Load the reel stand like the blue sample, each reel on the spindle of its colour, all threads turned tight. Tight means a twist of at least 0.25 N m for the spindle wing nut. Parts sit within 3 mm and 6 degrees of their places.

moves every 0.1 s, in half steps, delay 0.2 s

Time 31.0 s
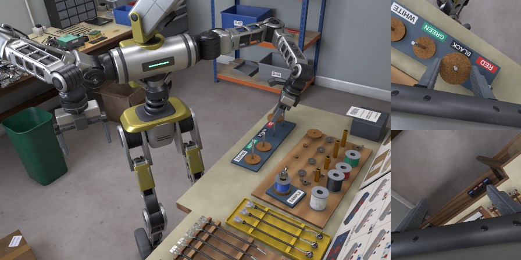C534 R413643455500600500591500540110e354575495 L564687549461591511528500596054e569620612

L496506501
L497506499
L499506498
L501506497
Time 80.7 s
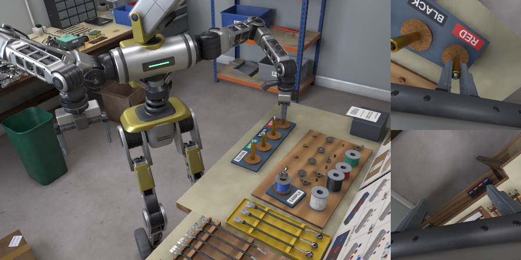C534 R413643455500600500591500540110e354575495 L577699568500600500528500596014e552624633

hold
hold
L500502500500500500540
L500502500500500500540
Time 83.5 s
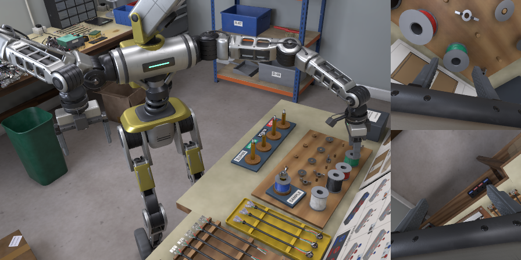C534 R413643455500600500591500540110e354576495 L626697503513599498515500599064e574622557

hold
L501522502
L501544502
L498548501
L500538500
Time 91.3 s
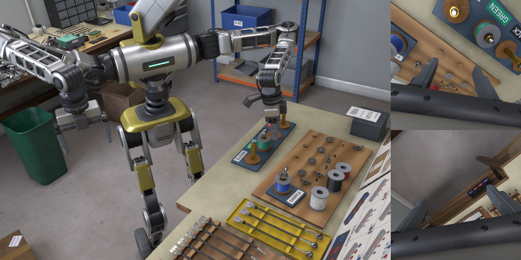C534 R413643455500600500591500540110e354575495 L559680513515599496523500597064e577614579

L541512401499508496500
L540518403499508496500
L540520403497508499500
L540520403497510499500
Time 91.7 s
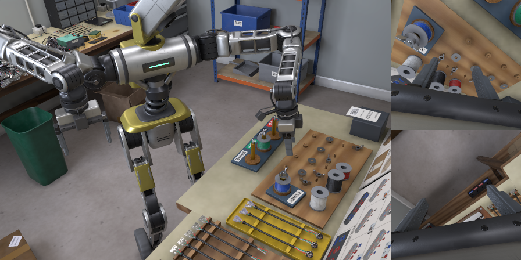C534 R413643455500600500591500540110e354576495 L568681488516599495530500595064e575613560

L540524405499510498500
L538526410499508496500
L535526418499506496500
L527526436499506498500
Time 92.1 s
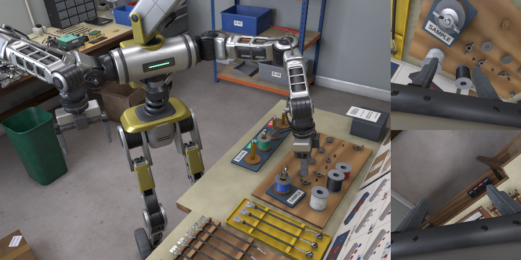C534 R413643455500600500591500540110e354576495 L577686467517598494536500593064e568616541

L518524459499504498500
L512516480
hold
hold
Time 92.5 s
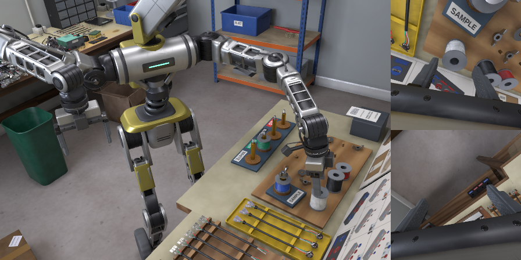C534 R413643455500600500591500540110e354576495 L583691453517598493540499592064e557623526

L500500500
L500502500
L502512499498500501500
L503526501
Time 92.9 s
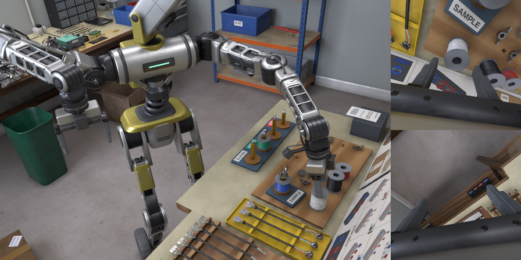C534 R413643455500600500591500540110e354576495 L583692452518598493540500592064e556624525

L503536501
L500538500
L500532500
L501524502
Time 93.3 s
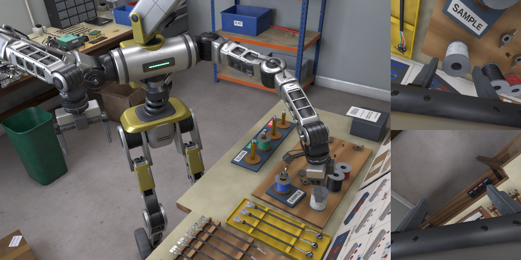C534 R413643455500600500591500540110e354576495 L583697453518598492540500592064e555626525

L500512500
hold
hold
hold
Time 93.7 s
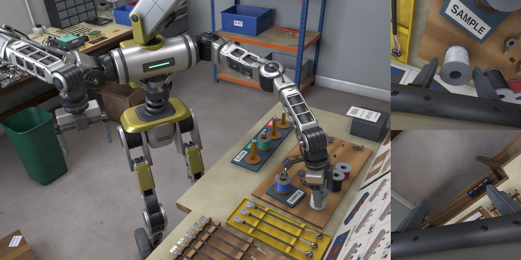C534 R413643455500600500591500540110e354576495 L583702453518598492540500592064e554629524

L500500500500500500460
L500500500500500500460
L500500500500500500460
L500500500500500500490
L500500500500500500490
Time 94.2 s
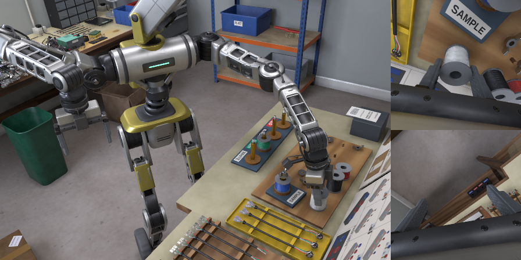C534 R413643455500600500591500540110e354576495 L583702453518598492540501592050e554629524

L500500500500500500490
L500488500
L501466502
L497440508
L488414518
L474404534
L462410551e546434564
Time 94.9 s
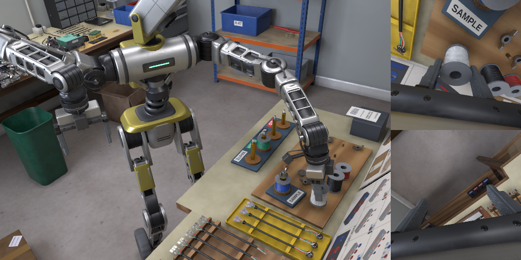C534 R413643455500600500591500540110e354576495 L583695453518598492540501592050e557625526

L452426566
L446442577
L440458583
L435468587
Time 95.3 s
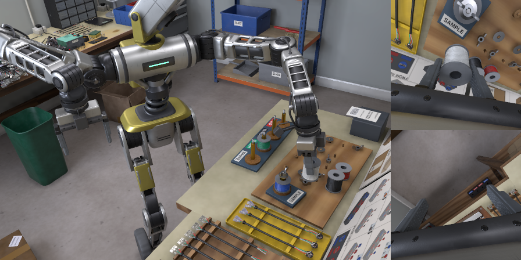C534 R413643455500600500591500541110e354575495 L576676463518598491540501592050e567612540

L433478588
L432488591
L432496591e514494559
L432502591e509494552
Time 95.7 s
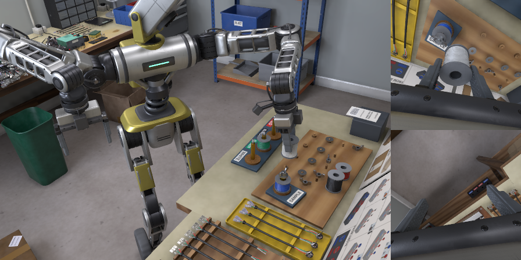C534 R413643455500600500591500540110e354575495 L562669482518598491540501592050e573608555

L432506591
L435514587
L446520570500500500500
L466528545
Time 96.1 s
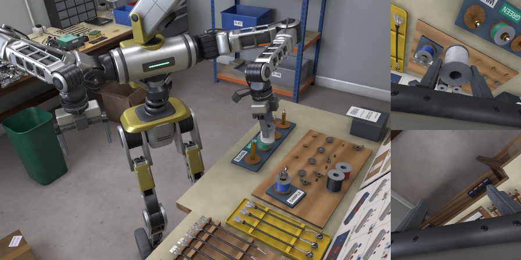C534 R413643455500600500591500540110e354576495 L547669501518598491540501592050e575608567

L485526521
L494514507
hold
hold
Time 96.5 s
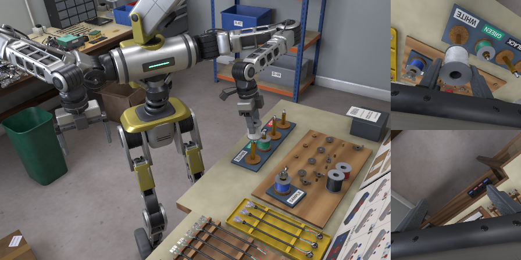C534 R413643455500600500591500540110e354576495 L539674512518598491540501592050e576610571

L497502499
L496508500
L496514500
L498518501
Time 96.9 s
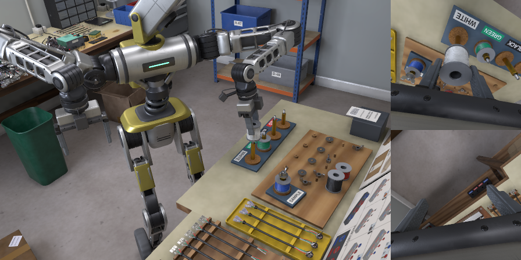C534 R413643455500600500591500540110e354576495 L539675512518598491540501592050e576610570

L500518500
L500514500
L500510500
L500508500
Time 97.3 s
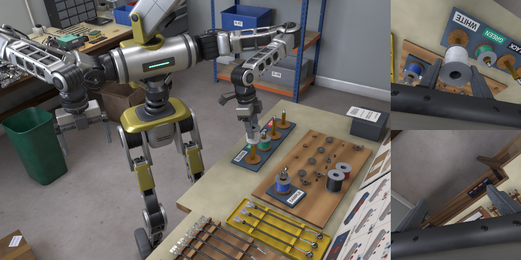C534 R413643455500600500591500540110e354576495 L539679512518598491540501592050e576612569

L500508500
L500508500
hold
hold
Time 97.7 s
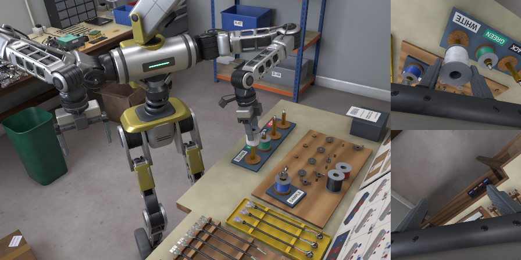C534 R413643455500600500591500540110e354576495 L539681512518598491540501592050e576613569

hold
L500514500
L500532500
L498544501
L498548501e499512487
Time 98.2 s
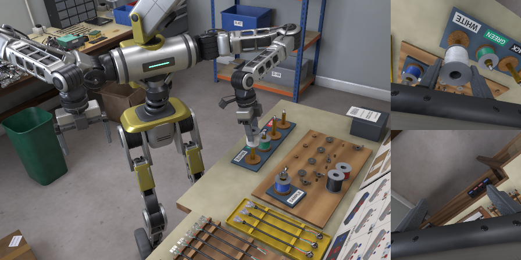C534 R413643455500600500591500540110e354576495 L539683512518598491540501592050e576613569

L500550500
L500546500
L500536500
L500524500
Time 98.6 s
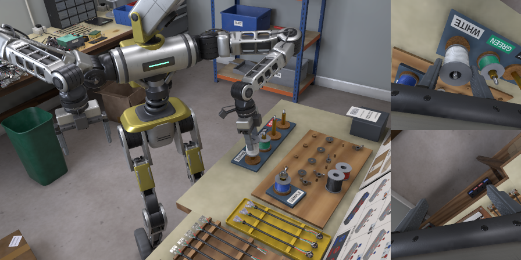C534 R413643455500600500591500541110e354575495 L539693512518598491540501592050e576617566

hold
hold
hold
hold
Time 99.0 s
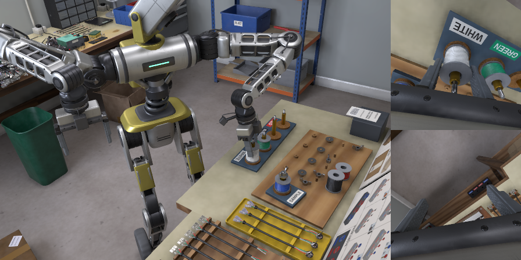C534 R413643455500600500591500540110e354575495 L539699512518598491540501592050e576619565

L500500500500500500514
hold
hold
hold
L502498499
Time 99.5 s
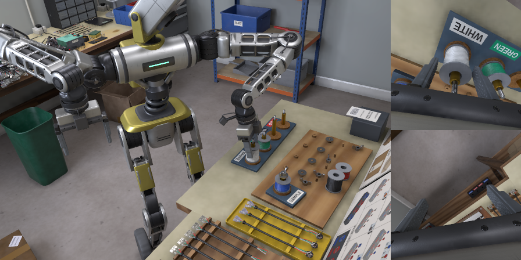C534 R413643455500600500591500540110e354575495 L539699512518598491540501592064e576619565

L510490492
L526480484501498502500
L552480467501494504500
L572484453501490504500
L582486447501490504500
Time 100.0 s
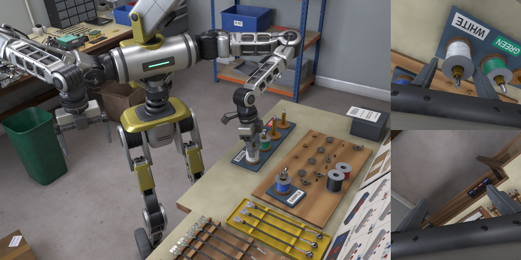C534 R413643455500600500591500540110e354575495 L541697510517598492540501592064e576618566

L586488445501490504500
L587490443501490504500e496488478
L587492443501490504500
L587492443501490504500
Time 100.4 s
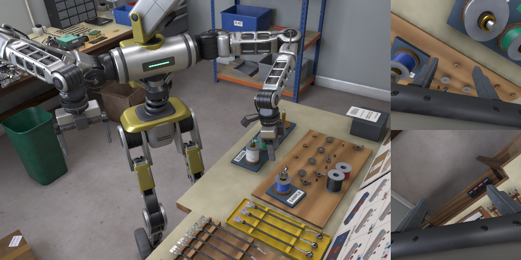C534 R413643455500600500591500540110e354575495 L558694499515599494533501595064e576617566

L586494445501488504500
L588494445501488504500
L588494445501490502500
L583498449501490502500
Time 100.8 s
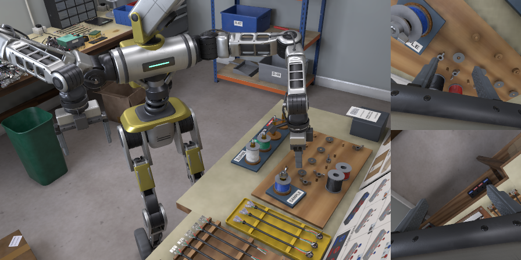C534 R413643455500600500591500540110e354575495 L577692487512599497525500597064e574616557

L576500451501490502500
L560502462501492502500
L541504473
L524506484500498500500
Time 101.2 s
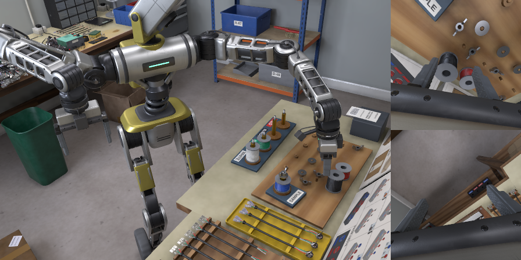C534 R413643455500600500591500540110e354575495 L595691475509600499517500598064e569620543

hold
hold
hold
L503520501
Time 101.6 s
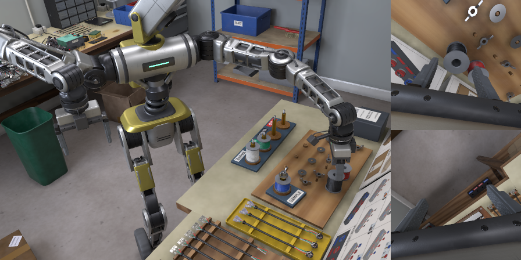C534 R413643455500600500591500540110e354575495 L601692472508600499516500599064e564623535

L503542503498498501500
L501546502
L500536500
L499520498
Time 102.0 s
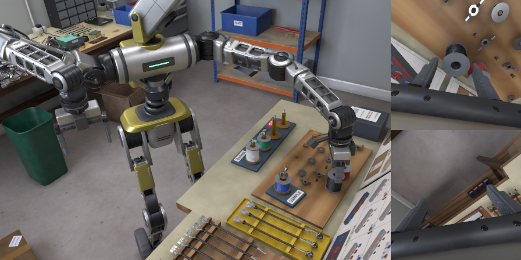C534 R413643455500600500591500540110e354575495 L601697472508600498515500599064e564626535

hold
hold
hold
L500500500500500500460
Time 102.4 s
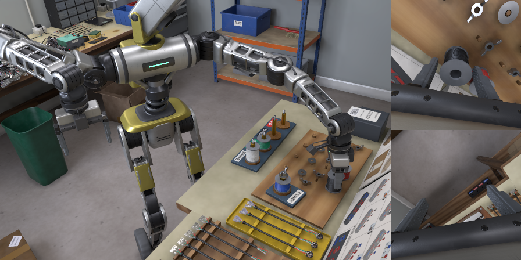C534 R413643455500600500591500540110e354575495 L601701472508600498515501599064e562629533

L500500500500500500460
L500500500500500500460
L500500500500500500490
L500500500500500500490
L500500500500500500490
L499490503
L497472508
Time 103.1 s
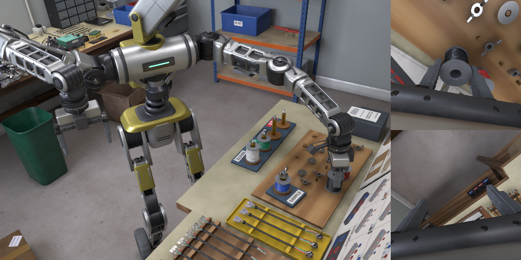C534 R413643455500600500591500540110e354575495 L601701472508600498515501599050e562629533

L492456523
L481450544
L471454563
L462458575
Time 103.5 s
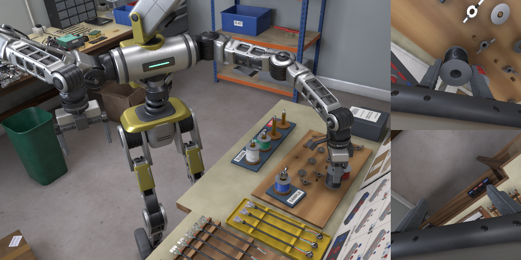C534 R413643455500600500591500540110e354575495 L600696474508600498515501599050e566625539

L459460582e530464600
L457464588
L457468589
L457470589
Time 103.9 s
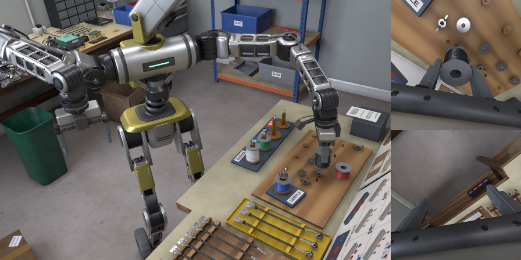C534 R413643455500600500591500540110e354575495 L593687489508600498515501599050e575616560

L457470588
L457472588
L457474589
L457476589500500500500
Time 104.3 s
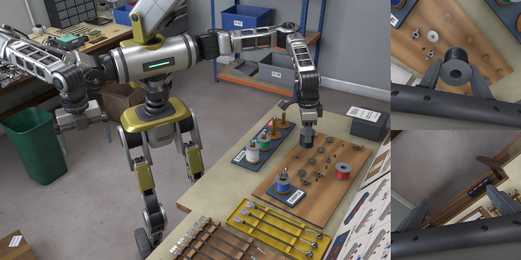C534 R413643455500600500591500540110e354575495 L584680509508600498515501599050e577615581

L456476592
L458478591
L457480589
L459484587e456532579
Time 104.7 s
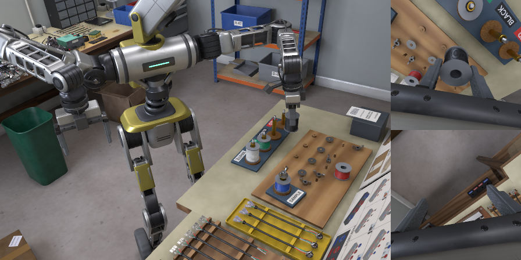C534 R413643455500600500591500540110e354575495 L574675528508600497515502599050e573619602

L465492576e455536571
L478508547e469522542
L490516523
L497512508
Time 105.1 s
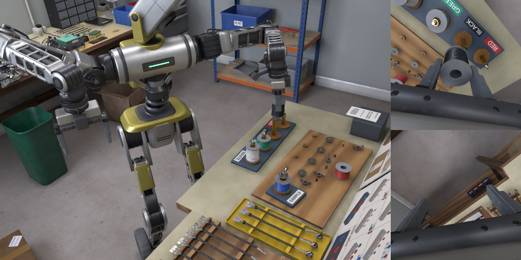C534 R413643455500600500591500540110e354575495 L565672546508600497515502599050e564626620

hold
hold
L504502499
L506506498
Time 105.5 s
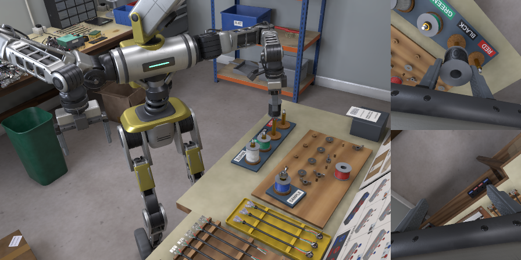C534 R413643455500600500591500540110e354576495 L564675549508600498515501599050e562627622

L504512499
L500518500
L500518500
L500514500
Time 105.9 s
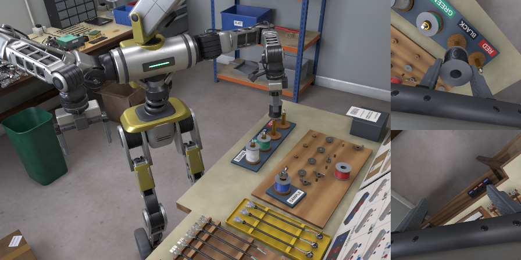C534 R413643455500600500591500540110e354576495 L564676549508600498515501599050e562627622

L500510500
L500508500
L500508500
L500508500
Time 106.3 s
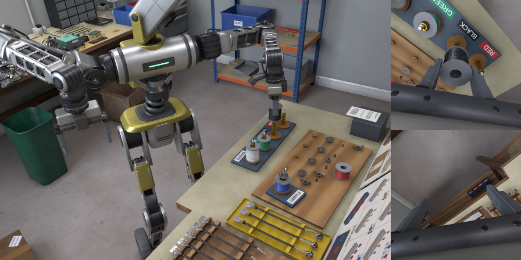C534 R413643455500600500591500540110e354576495 L564680549508600498515501599050e562627622

hold
hold
hold
L500514500
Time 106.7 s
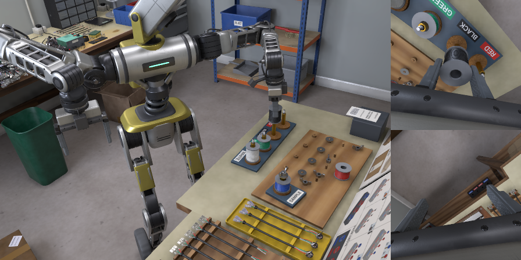C534 R413643455500600500591500540110e354576495 L564681549508600498515501599050e562626622

L500530500
L500544500
L500550500
L500550500e504500494
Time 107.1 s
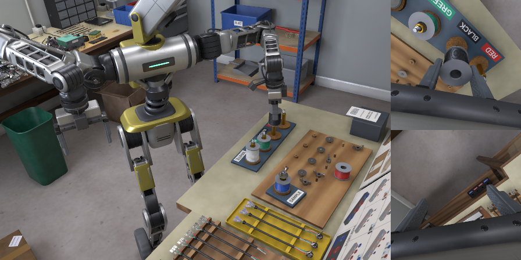C534 R413643455500600500591500540110e354576495 L565686549508600498515501599050e562626622

L500546500e505502492
L501534497e506500493
L500522500
L500510500
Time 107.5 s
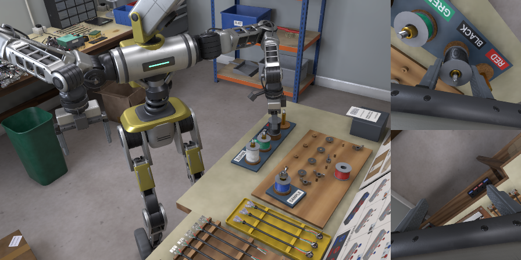C534 R413643455500600500591500540110e354575495 L565696549508600498515501599050e563625621

hold
hold
L500500500500500500514
hold
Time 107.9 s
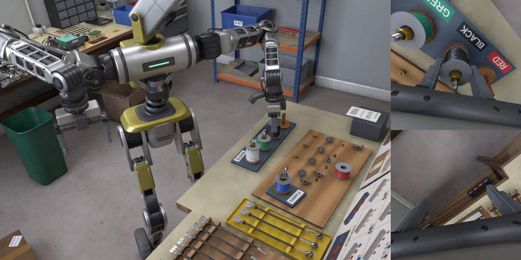C534 R413643455500600500591500540110e354575495 L565699549508600498515501599050e564625620

hold
hold
L500496500
L500478500
L501458497
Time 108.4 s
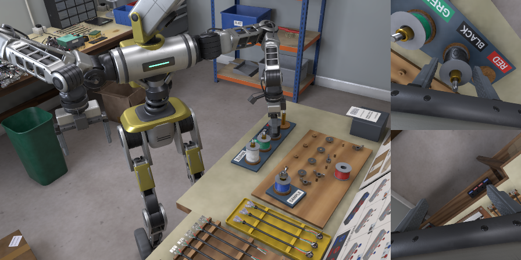C534 R413643455500600500591500540110e354575495 L565699549508600498515501599064e564625620

L509438486
L520424473
L534430455
L547446439
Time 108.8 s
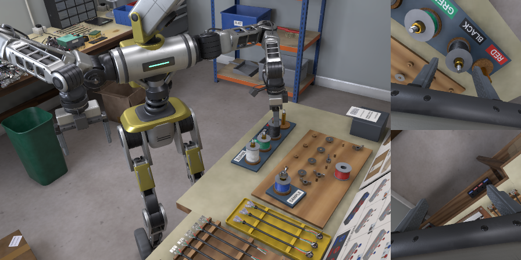C534 R413643455500600500591500540110e354575495 L566688547508600498515501599064e563625620

L555468427
L560486421501500497500
L561500419
L561510419
